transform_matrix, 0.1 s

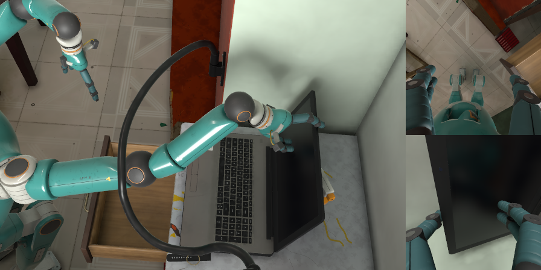R 742 -648 975, 65 -45 -62, -51 34 -79, 92, tips 0 -58 145, 12 51 147, -12 51 146. L 438 -38 857, 0 0 -100, 0 -100 0, 126, tips 0 75 145, 12 -74 147, -12 -74 147. Camera 44 -980 2032, 39 39 -83, 75 -66 4
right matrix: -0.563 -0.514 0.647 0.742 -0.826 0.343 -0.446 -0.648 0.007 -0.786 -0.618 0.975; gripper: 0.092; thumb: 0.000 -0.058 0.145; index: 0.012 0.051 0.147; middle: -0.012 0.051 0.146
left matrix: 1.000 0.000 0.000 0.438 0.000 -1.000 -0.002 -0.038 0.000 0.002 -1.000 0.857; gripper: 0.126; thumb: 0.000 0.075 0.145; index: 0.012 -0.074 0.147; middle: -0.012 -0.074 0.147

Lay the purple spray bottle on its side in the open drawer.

right matrix: -0.562 -0.518 0.645 0.738 -0.827 0.341 -0.447 -0.643 0.012 -0.784 -0.620 0.971; gripper: 0.077; thumb: 0.000 -0.037 0.146
left matrix: 1.000 0.000 0.001 0.438 0.000 -1.000 -0.003 -0.037 0.001 0.003 -1.000 0.858
